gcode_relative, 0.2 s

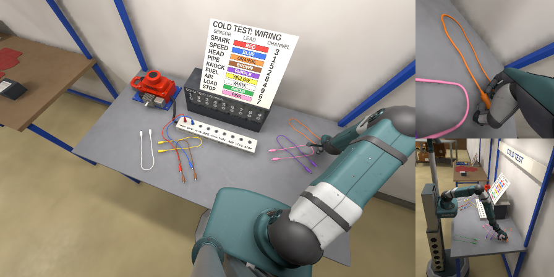R 593 -252 -3, -2 -18 -98, 98 -22 2, 13, tips 17 27 106, 17 67 107, 7 43 74. Base. Head 21 61. Camera 1 196 840, 45 17 -88, 35 -94 0

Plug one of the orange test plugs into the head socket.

G91 G1 X0.0 Y0.0 Z0.0 A0.0 B0.0 C0.0 S6.1
M100 (thumb) -0.2 5.5 0.2
M100 (index) 0.7 -5.2 -0.2
